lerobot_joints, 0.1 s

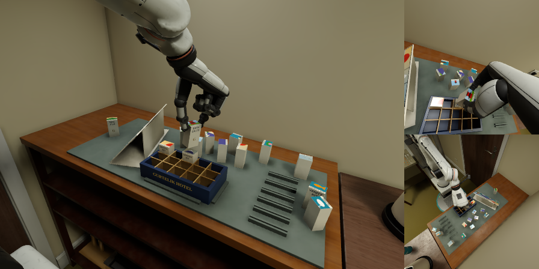R joints -1 -9 117 -25 46 20, 570 1 179, -3 11 -99, 92 -38 -7, 18, tips 22 39 176, 21 93 178, 9 64 89, -14 60 79, -31 60 72. Torso joints 412. Base. Camera 80 -277 436, 79 40 -46, 47 -88 5
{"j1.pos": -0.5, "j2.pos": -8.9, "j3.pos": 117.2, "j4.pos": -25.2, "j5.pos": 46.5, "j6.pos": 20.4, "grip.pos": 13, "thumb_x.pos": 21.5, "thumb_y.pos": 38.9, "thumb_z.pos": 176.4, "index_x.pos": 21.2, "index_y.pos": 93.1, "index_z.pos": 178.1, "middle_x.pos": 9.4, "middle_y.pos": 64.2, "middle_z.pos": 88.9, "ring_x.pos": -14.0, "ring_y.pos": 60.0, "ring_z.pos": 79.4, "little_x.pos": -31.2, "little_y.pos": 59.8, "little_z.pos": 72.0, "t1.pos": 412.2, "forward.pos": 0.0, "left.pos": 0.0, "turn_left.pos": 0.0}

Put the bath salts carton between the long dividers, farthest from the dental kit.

{"j1.pos": -2.0, "j2.pos": -9.1, "j3.pos": 117.3, "j4.pos": -38.1, "j5.pos": 54.2, "j6.pos": 40.6, "grip.pos": 2, "thumb_x.pos": 22.4, "thumb_y.pos": 48.8, "thumb_z.pos": 174.3, "index_x.pos": 22.5, "index_y.pos": 83.7, "index_z.pos": 176.0, "middle_x.pos": 9.4, "middle_y.pos": 64.2, "middle_z.pos": 88.8, "ring_x.pos": -14.2, "ring_y.pos": 60.3, "ring_z.pos": 79.2, "little_x.pos": -30.6, "little_y.pos": 59.7, "little_z.pos": 71.8, "t1.pos": 412.2, "forward.pos": 0.0, "left.pos": -0.1, "turn_left.pos": 0.0}
